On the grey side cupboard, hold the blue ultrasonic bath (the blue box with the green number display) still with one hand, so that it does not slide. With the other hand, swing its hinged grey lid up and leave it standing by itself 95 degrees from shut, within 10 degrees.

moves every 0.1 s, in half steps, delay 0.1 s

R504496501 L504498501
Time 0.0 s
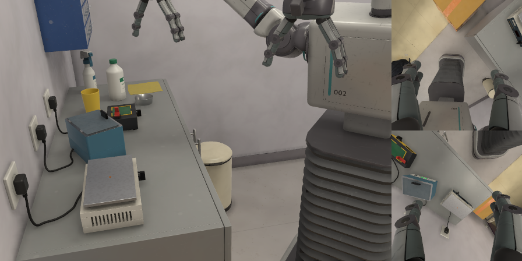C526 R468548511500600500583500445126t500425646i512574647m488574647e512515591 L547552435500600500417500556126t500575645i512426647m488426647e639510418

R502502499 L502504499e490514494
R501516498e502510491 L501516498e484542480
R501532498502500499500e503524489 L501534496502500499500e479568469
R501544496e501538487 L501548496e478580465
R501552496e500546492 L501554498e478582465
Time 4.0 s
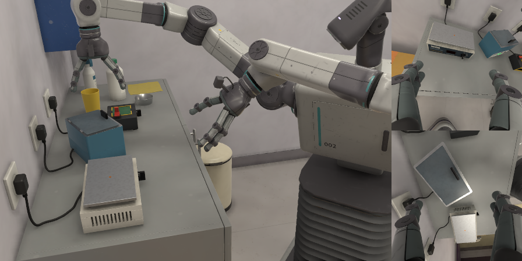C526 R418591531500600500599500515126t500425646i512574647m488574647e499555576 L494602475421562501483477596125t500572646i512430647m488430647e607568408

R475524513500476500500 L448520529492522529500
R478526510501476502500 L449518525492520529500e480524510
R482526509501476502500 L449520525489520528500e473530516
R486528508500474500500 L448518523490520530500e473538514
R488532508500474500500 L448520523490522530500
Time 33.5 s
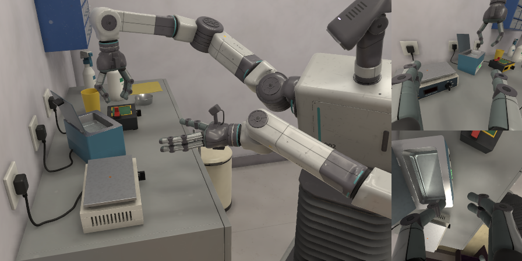C526 R431599542500600500580500560040t500471645i512528646m488528647e509562593 L479610483405507530530500595126t500575646i512426647m488426647e605616403

R532470524
R518486514
R507494504
hold
hold
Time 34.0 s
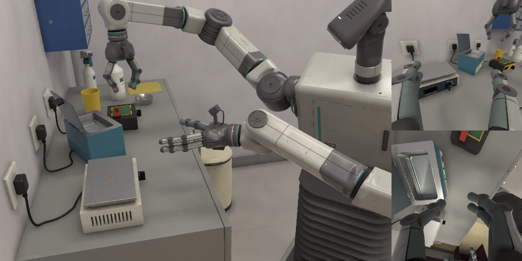C526 R435596545500600499580500560040t500471645i512528646m488528647e513560595 L478610483405507530530500595126t500575646i512426647m488426647e605616403

R495492497496510501500t500497500i500503500m500503500
R486490494494520500500t500495500i500505500m500505500
R478492487490530501500
R473492485490534501500
R471488485488536501500
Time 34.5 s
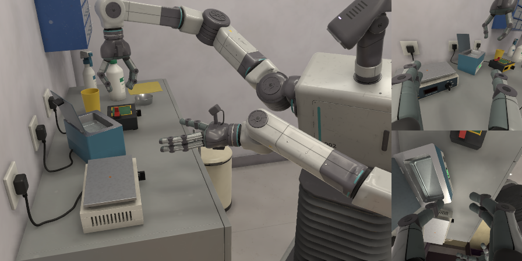C526 R431595543500600494589503546048t500467645i512532646m488532647e511560593 L479610483405507530530500595126t500575646i512426647m488426647e605616403

R473488485487536499500
R473488485488536501500
R473490485488536501500
R473488485488536501500
R473488485487536499500
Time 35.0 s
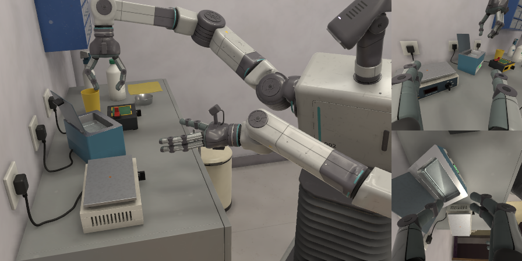C526 R422593539496599484599506514050t500466645i512533646m488533647e507561590 L479610483405507530530500595126t500575646i512426647m488426647e605616403

R473488485487536499500
R472490483488536501500
R473490485488536501500
R473490485488538501500
R475488484488536501500
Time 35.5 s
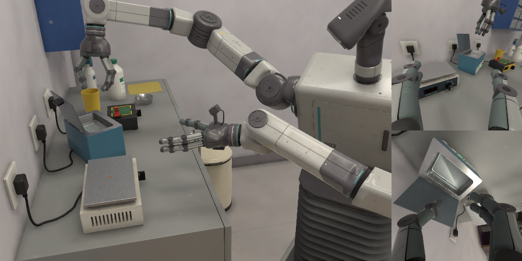C526 R413590534488596475597506475050t500466645i512533646m488533647e503561587 L479610483405507530530500595126t500575646i512426647m488426647e605616403

R475488484488536501500
R472488483488536501500
R473488485488536501500
R473488485488536501500
R475488484487536499500
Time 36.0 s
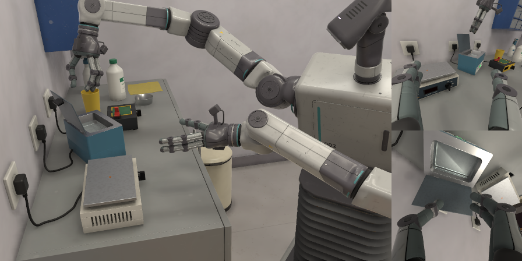C526 R404588529478593470583502445050t500466645i512533646m488533647e501559584 L479610483405507530530500595126t500575646i512426647m488426647e605616403

R474488482487536499500
R474490482488536501500
R475490484488538501500
R475488484488536501500
R473488485488536501500
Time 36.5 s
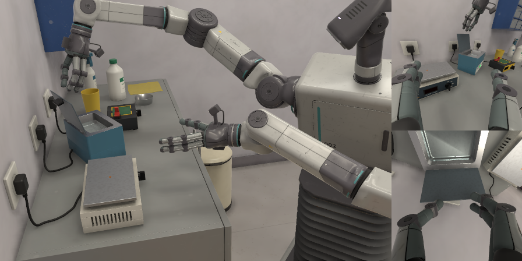C526 R396586525468589469560494420050t500466645i512533646m488533647e500557580 L479610483405507530530500595126t500575646i512426647m488426647e605616403

R475492484489534499500
R477504484502522491500
R478520481516508481500
R483530482522502475500
R488532487522500475500
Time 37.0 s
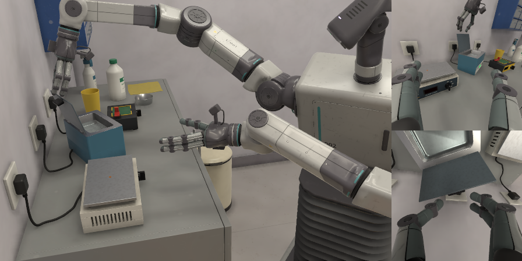C526 R390589521472593478545492411050t500466645i512533646m488533647e494555569 L479610483405507530530500595126t500575646i512426647m488426647e605616403

R495528491517500479500
R499524496514500482500
R502516499511500487500
R504510499508498492500
R504504499505500496500
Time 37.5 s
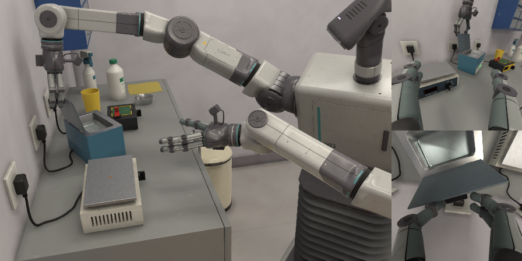C526 R388596519489599491544497410050t500466645i512533646m488533647e484559549 L479610483405507530530500595126t500575646i512426647m488426647e605616403

hold
R507498502500500500500
R507496502t500502500i500498500m500498500
Rt500507500i500492500m500492500
Rt500509500m500492500
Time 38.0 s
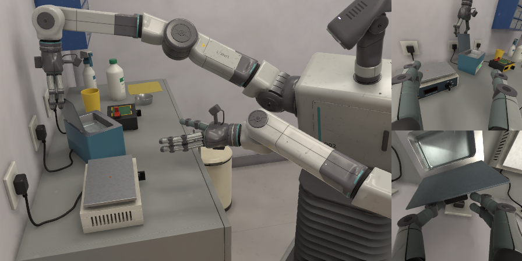C526 R387597519491599492544497410048t500467645i512532646m488532647e483560547 L479610483405507530530500595126t500575646i512426647m488426647e605616403

Rt500504500i500497500m500497500
Rt500506499i500497499m500497499
Rt500508498i500495499m500496499
hold
Rt500509498i500492499m500495499
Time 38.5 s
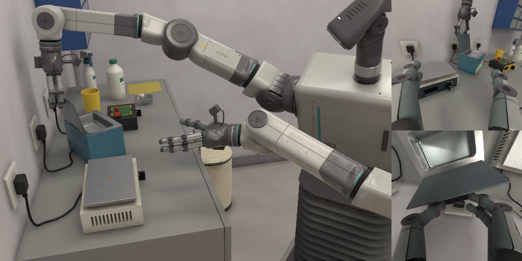C526 R387597519491599493544497410037t500472645i512528646m488524646e483560547 L479610483405507530530500595126t500575646i512426647m488426647e605616403

Rt500509498i500491498m500496499
hold
hold
R509494504
R512492507
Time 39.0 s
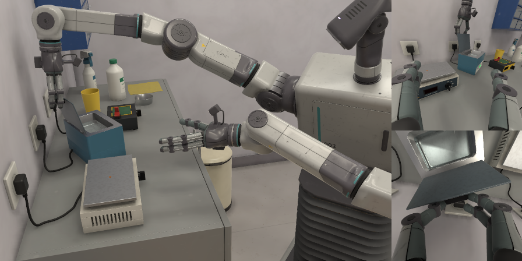C526 R387597519491599493544497410034t500472645i512528647m488520645e483560547 L479610483405507530530500595126t500575646i512426647m488426647e605616403

R516492512
R518490514499500502500
R518490514
R518492512
R515494508
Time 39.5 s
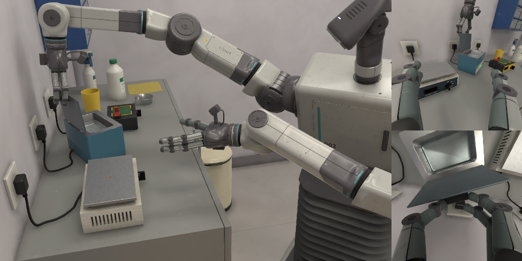C526 R390596522490599492544497410034t500473645i512528647m488520645e486557552 L479610483405507530530500595126t500575646i512426647m488426647e605616403

R512494505t500506498m500501500
hold
hold
Ri500491498
hold
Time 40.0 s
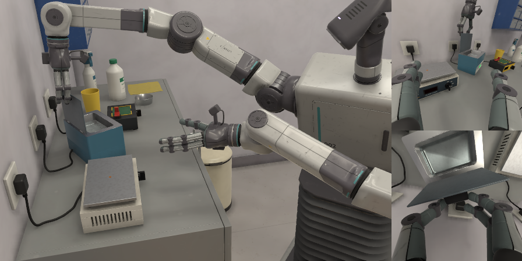C526 R391595523490599492544497410035t500473645i512528646m488521645e487556555 L479610483405507530530500595126t500575646i512426647m488426647e605616403

Rt500505499i500494499
Rt500502500i500498500
Rt500499500i500501500
Rt500499500i500501500m500502500
Rt500498500i500502500m500503500
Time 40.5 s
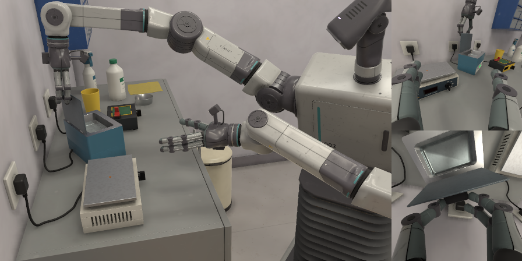C526 R391595523490599492544497410037t500471646i512529647m488521645e487556554 L479610483405507530530500595126t500575646i512426647m488426647e605616403

Rt500498500i500502500m500503500
Rt500495500i500505500m500507501
Rt500496500i500503500m500508501
Rm500508501
hold
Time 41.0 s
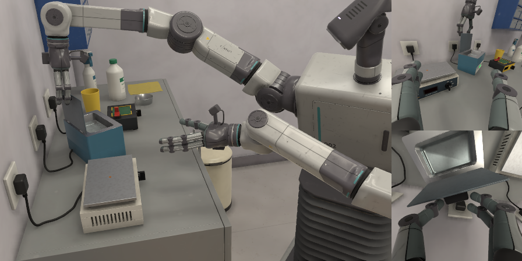C526 R391595523490599492544497410047t500467646i512533647m488529646e487556554 L479610483405507530530500595126t500575646i512426647m488426647e605616403

R505496503499500502500t500498500i500501500m500505501
R505490503495500505500t500492500i500507500m500509500
R507482504492500508500t500490500i500510500m500511500
R510474506489500513500
R513468509484500519500
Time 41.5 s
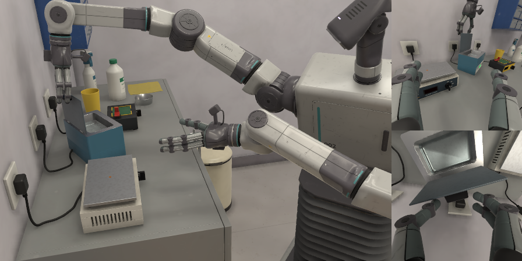C526 R392593523485598488544496410064t500459646i512540647m488540646e489555558 L479610483405507530530500595126t500575646i512426647m488426647e605616403

R518464512481500522500
R523462514480500524500
R531460522480500524500
R542460532481500522500
R553464541489500513500
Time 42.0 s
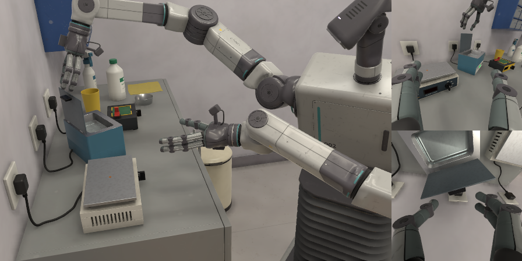C526 R396584527465589472545490411069t500456646i512543647m488543646e500555578 L479610483405507530530500595126t500575646i512426647m488426647e605616403

R561468549495500505500
R561472549
R559474548
R551478540
R537484529
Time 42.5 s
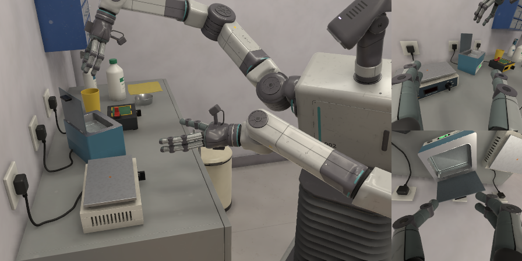C526 R412577539460586469546489412069t500456646i512543647m488543646e516556594 L479610483405507530530500595126t500575646i512426647m488426647e605616403

R521490515
hold
hold
hold
hold
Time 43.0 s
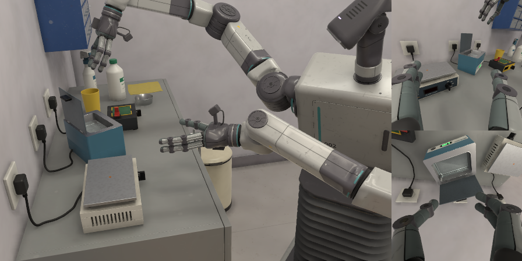C526 R415576542461587469546489412069t500456646i512543647m488543646e520556596 L479610483405507530530500595126t500575646i512426647m488426647e605616403

hold
hold
hold
hold
hold
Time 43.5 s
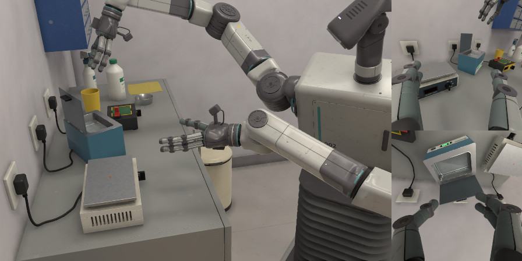C526 R415576542461587469546489412069t500456646i512543647m488543646e520556596 L479610483405507530530500595126t500575646i512426647m488426647e605616403

hold
hold
hold
hold
hold
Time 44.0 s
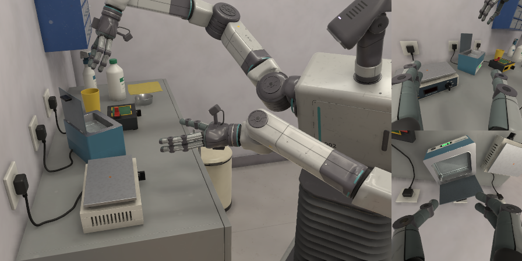C526 R415576542461587469546489412069t500456646i512543647m488543646e520556596 L479610483405507530530500595126t500575646i512426647m488426647e605616403

hold
hold
hold
hold
hold
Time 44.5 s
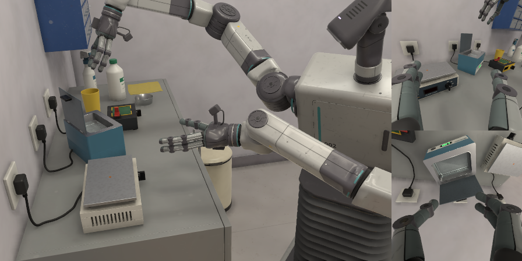C526 R415576542461587469546489412069t500456646i512543647m488543646e520556596 L479610483405507530530500595126t500575646i512426647m488426647e605616403

done
